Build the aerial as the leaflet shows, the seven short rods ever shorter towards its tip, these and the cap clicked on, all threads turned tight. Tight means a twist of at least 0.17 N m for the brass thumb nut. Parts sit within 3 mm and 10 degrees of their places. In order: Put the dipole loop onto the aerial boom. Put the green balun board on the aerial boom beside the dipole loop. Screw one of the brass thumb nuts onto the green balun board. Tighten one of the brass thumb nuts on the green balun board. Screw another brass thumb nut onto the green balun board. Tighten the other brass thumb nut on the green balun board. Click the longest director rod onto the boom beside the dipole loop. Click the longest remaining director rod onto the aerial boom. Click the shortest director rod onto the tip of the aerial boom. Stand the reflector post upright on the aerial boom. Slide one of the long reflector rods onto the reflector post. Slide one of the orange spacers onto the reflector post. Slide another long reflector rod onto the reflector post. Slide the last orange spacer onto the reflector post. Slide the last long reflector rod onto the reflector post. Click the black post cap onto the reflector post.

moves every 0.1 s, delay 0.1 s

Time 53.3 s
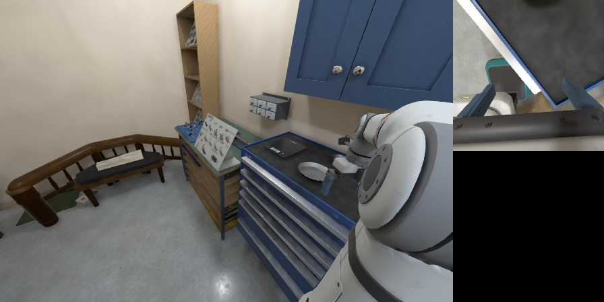C531 R596597338500600500600500504110e542522265

hold
B501500504
B504500514
B508500531
R499500501 B513500550
R499500501 B516501568
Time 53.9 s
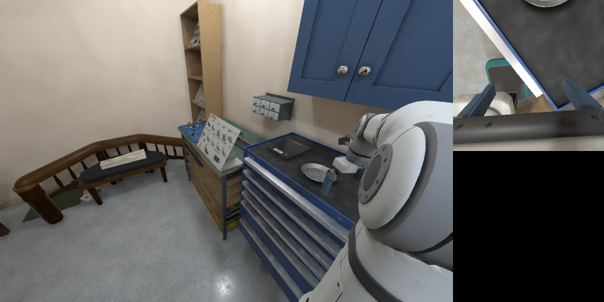C531 R596597338500600500600500504110e542522264

R499500501 B519501584
B521502597
R499500500 B524503605
B524503609
R500500500500499500500 B523504609
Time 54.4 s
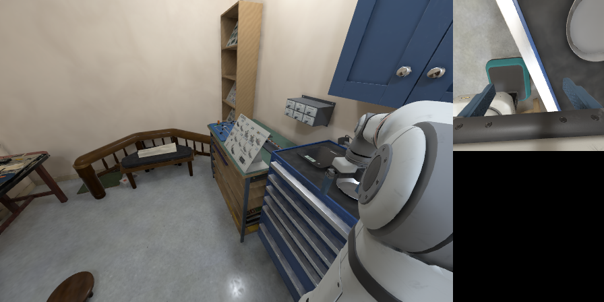C531 R595597338500600500600500503110e542522264

R500500500 B521505604
B518506594
B513505579
B511509556
R499500501500501500500 B507509534
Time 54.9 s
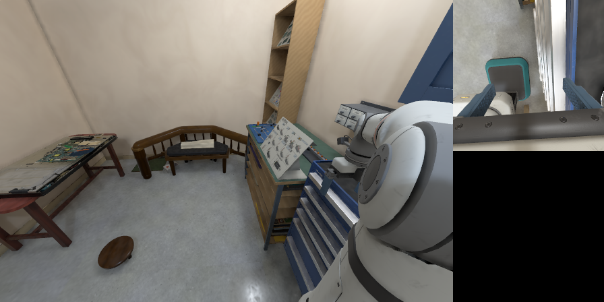C531 R596597338500600499600500504110e542522264

R502500498 B503508519
B505510514
B512510519
B520510525
B529509529
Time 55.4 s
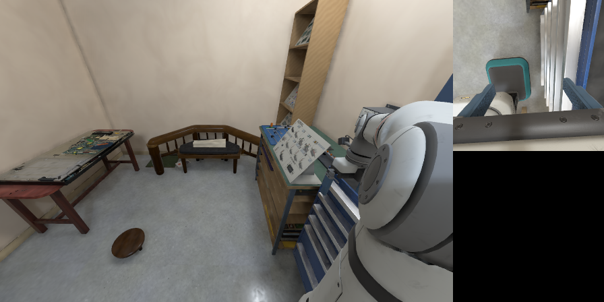C531 R596597338500600500600500504110e542522265

B537509534
B543509542
B547508551
B552509560
R499500501 B557510568
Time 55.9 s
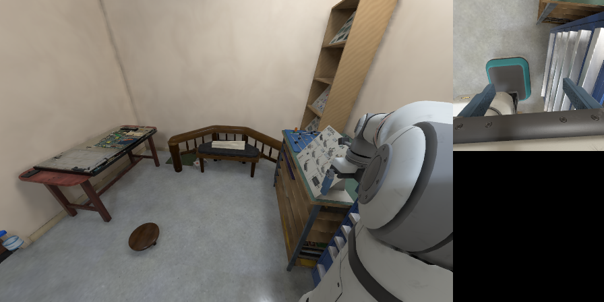C531 R596597338500600500600500504110e542523265

B559509572
B560510575
B560511576
B558510572
B555511568
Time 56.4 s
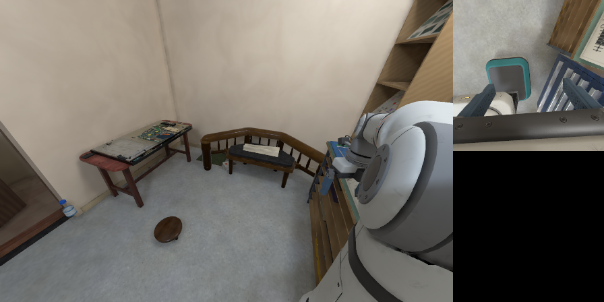C531 R596597338500600500600500503110e542523265

B553513559
B545510554
B541512542
B536514529
B529514525
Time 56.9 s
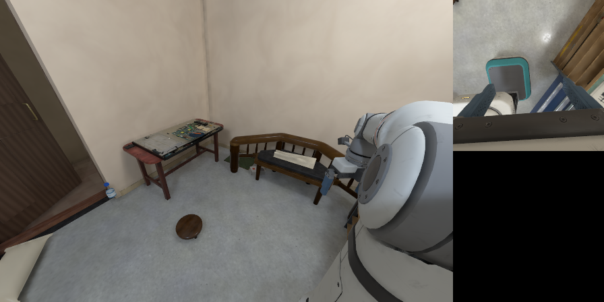C531 R596597338500600499600500504110e543522264

B522514516
R501499498 B514515505
B507516496
B507516492
B510516490
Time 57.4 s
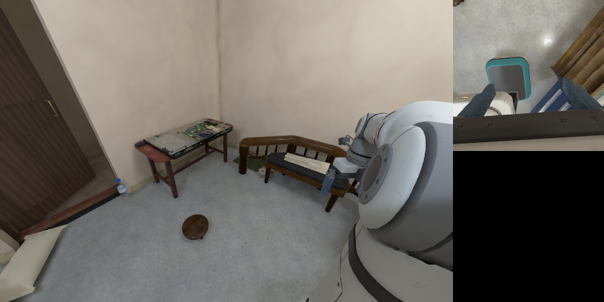C531 R596597338500600500600500504110e542523265

B515515488
R500501501 B520515484
B525515478
B530514472
B534513467
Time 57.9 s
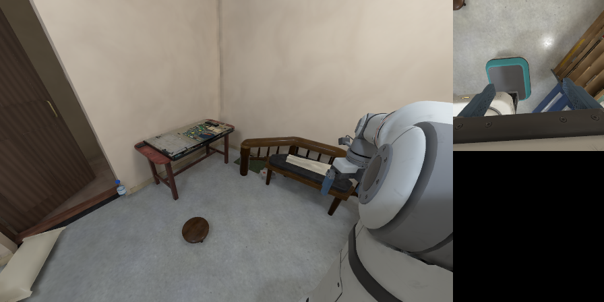C531 R596597338500600500600500504110e542522263

B539512462
B543511455
R501500500 B547510451
B550508448
B554507445
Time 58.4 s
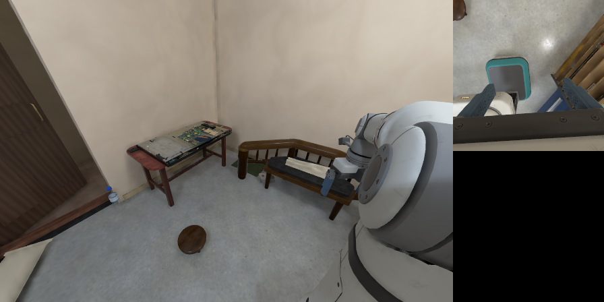C531 R596597338500600500600500504110e542522262

B557505443
B560503441
B562502440
B563500440
B565498440
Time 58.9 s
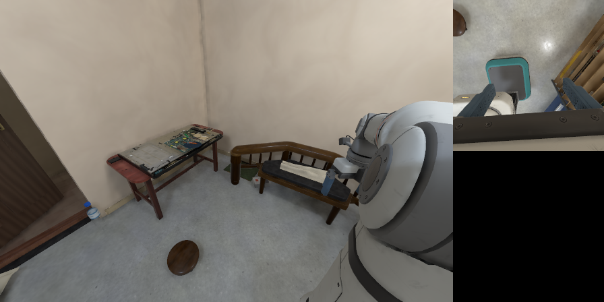C531 R596597338500600500600500504110e542522262

B566497442
B566495444
B565494448
B564493452
B563493458
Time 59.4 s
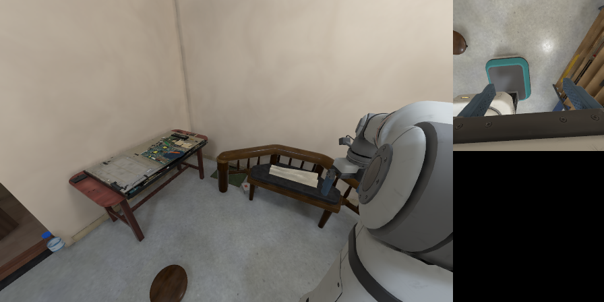C531 R596597338500600500600500503110e542523262

B561492463
B560492468
B557492473
B554492479
R500500500 B550492485
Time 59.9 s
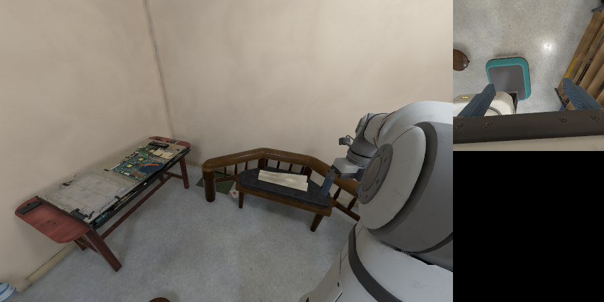C531 R596597338500600500600500504110e542522265

B546492492
R499500500 B542492497
B538492499
R500500500 B533492500
B528492503
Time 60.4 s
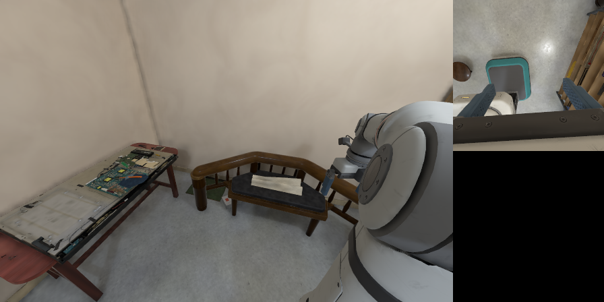C531 R596597338500600500600500504110e542522264

B523492505
B517492507
B512492509
B507492509
hold
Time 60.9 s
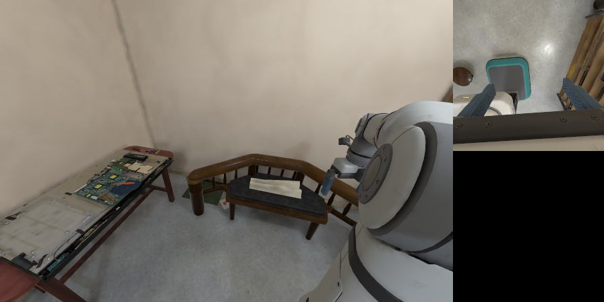C531 R596597338500600500600500504110e542522265

B500492505
B501492496
B503492485
B505492472
B508492460
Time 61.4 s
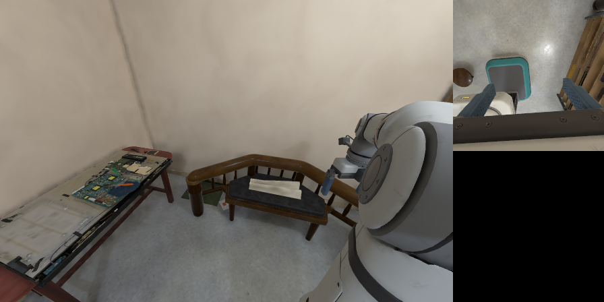C531 R596597338500600500600500504110e542522265

R501500500 B511491448
B513491440
B515491433
B518491428
R501500500 B520490422
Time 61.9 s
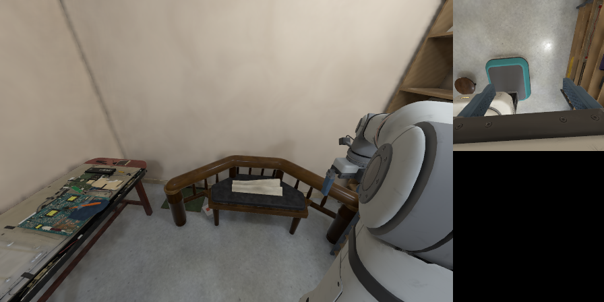C531 R596597338500600500600500504110e542522265

B521491417
B523490410
B525488408
B525489407
B525489405
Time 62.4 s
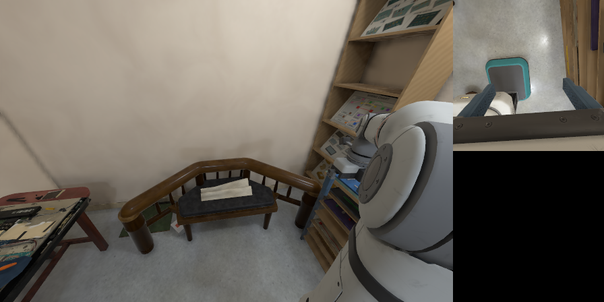C531 R596597338500600499600500504110e542523265

R499499498 B526486405
B526486402
B523487403
B527482412
B526482413
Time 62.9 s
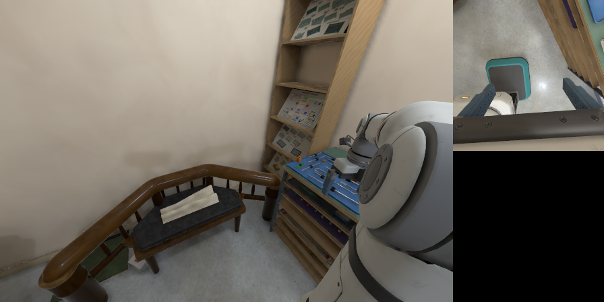C531 R596597337500600500600500503110e542523264

B523485419
B526480430
B525481434
B521484436
R497496496 B521480444
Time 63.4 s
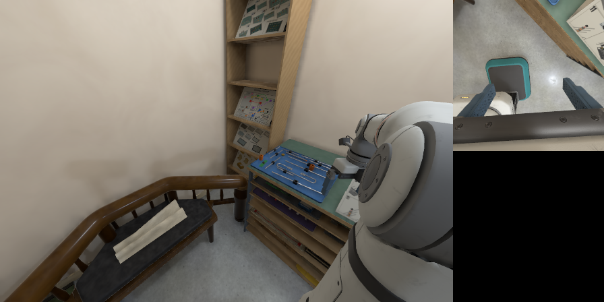C530 R597596338500600500600500503110e543522266

B518480449
B514482456
R497497497 B513480466
B510479475
B506480484
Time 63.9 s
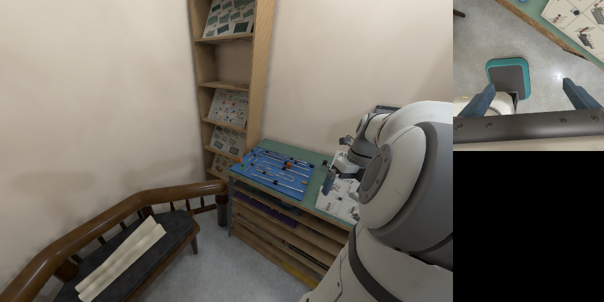C531 R596597338500600499600500504110e542523264

R498498498 B503479492
hold
hold
hold
hold
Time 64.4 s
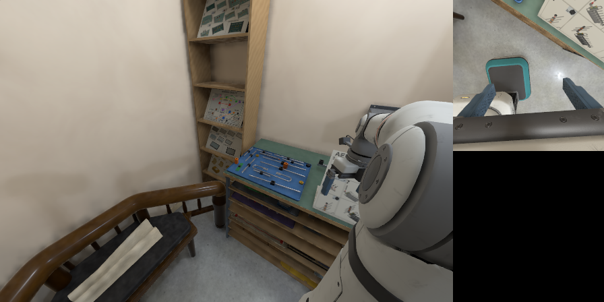C531 R596597338500600500600500504110e542522265

B500500500
R500497500
R500492500e500492500
R500485500e500484500
R500479499e500478500
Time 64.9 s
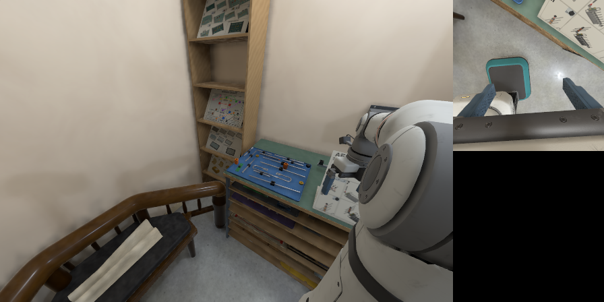C531 R596596338500600500600500504110e542524265

R500476500e500478500
R500473500e500478499
R500474500e500478500
R500476500e500478500
R500479500e500478500
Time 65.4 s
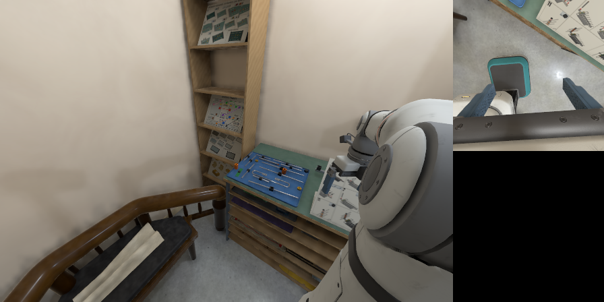C531 R596595338500600500600500504110e542524265

R500478500e500478500
R500478500e500478500
R500478500e500478500
R500478500e500478500
R500478500e500478500
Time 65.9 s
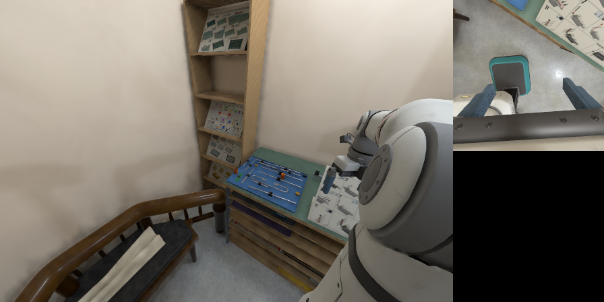C531 R596595338500600500600500504110e542522265

R500478500e500478500
R500478500e500478500
R500479500e500478500
R500479500e500478500
R500478500e500478500
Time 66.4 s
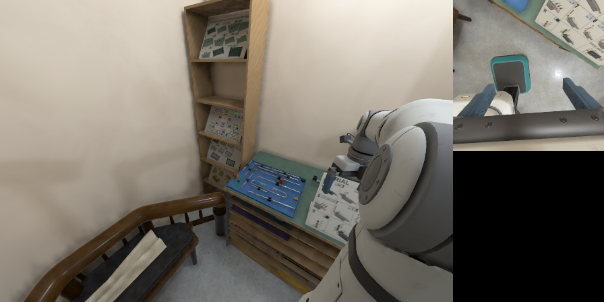C531 R596595338500600500600500504110e542524265

R500478500e500478500
R500479500e500478500
R500482500e500478501
R500487500e501481501
R500493500
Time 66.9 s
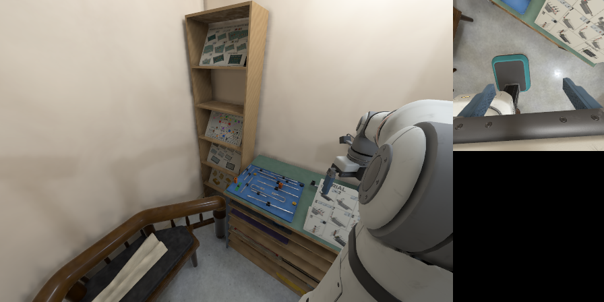C531 R596596338500600500600500504110e542522265

R500498500
hold
hold
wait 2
B504500497
B512500490
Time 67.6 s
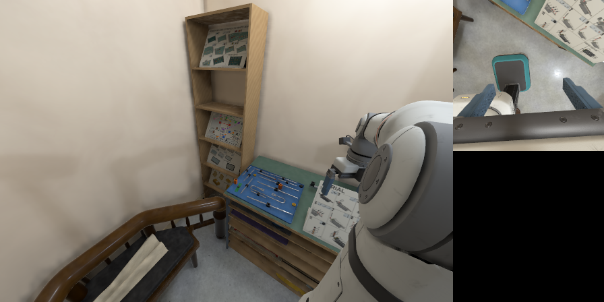C531 R596596338500600500600500504110e542522265

B523500481
B534500472
B542500465
R500500500 B547500458
B549499454
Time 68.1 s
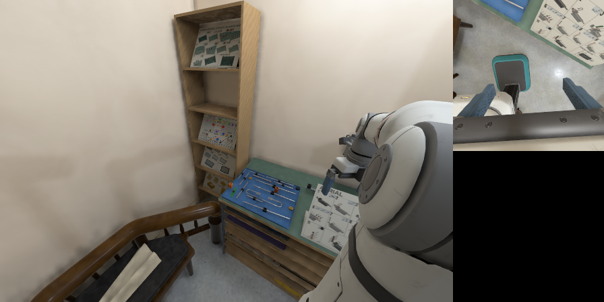C531 R596596338500600500600500504110e542522267

R501500500 B547499453
B541499456
B532499464
B521498475
B510497486
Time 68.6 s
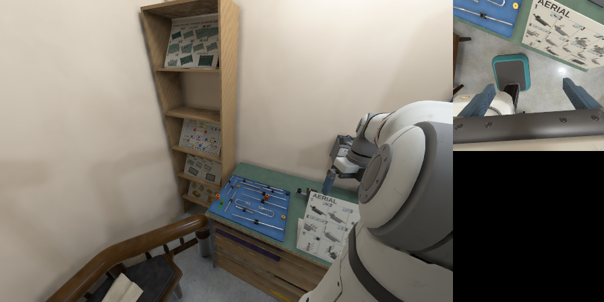C531 R596597338500600499600500504110e542522265

R499499498 B508496487
B514495475
R501500501 B524495460
B533496448
B540497438
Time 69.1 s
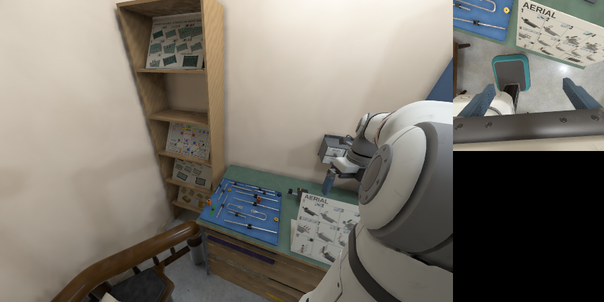C531 R596596338500600500600500503110e542523265

B544496425
R502501501 B545495417
B542496416
B539495422
B534493439
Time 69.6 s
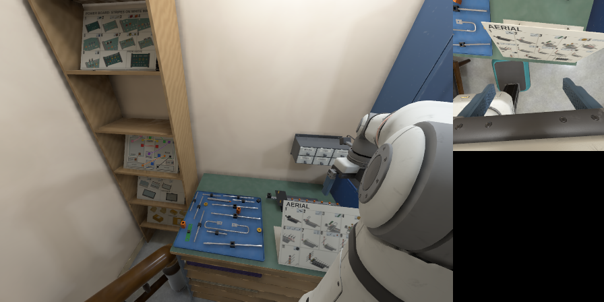C531 R597596338500600500600500504110e543522267

B523493458
R499500500 B509494478
R496496494
R500499499
R500501502
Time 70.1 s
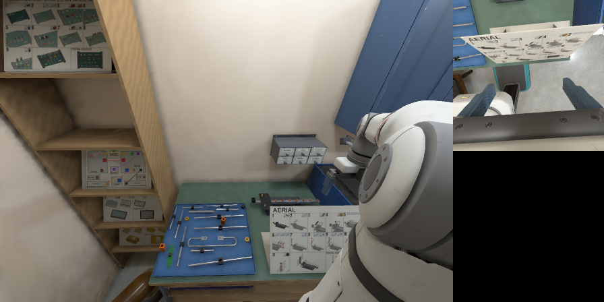C531 R596596338500600500600500503110e542522265

hold
hold
hold
hold
hold
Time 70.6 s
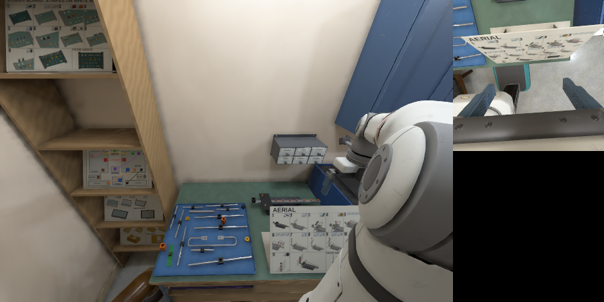C531 R596596338500600500600500504110e542522265

hold
R498501500 B500500500
R487504500
R472509501
R455515501
